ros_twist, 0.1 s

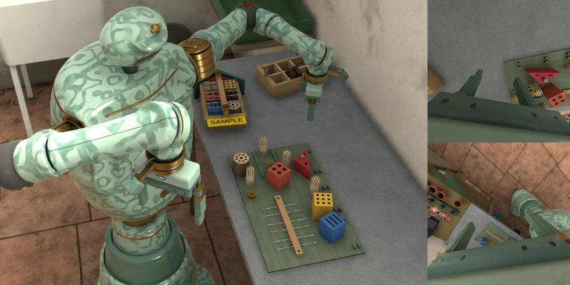R 440 -261 456, -1 0 -100, -96 -26 1, 110. L 299 524 134, -1 1 -100, 45 -90 -1, 68. Base. Camera 968 -748 1262, -48 57 -67, 77 64 -2

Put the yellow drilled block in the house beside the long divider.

right_twist: {linear: {x: 0.000, y: 0.000, z: 0.000}, angular: {x: 0.00, y: 0.00, z: 0.00}}
right_gripper: {position: 0.110}
left_twist: {linear: {x: 0.144, y: -0.185, z: -0.008}, angular: {x: 0.00, y: -0.06, z: 0.14}}
left_gripper: {position: 0.068}
cmd_vel: {linear: {x: 0.000, y: 0.000}, angular: {z: 0.00}}
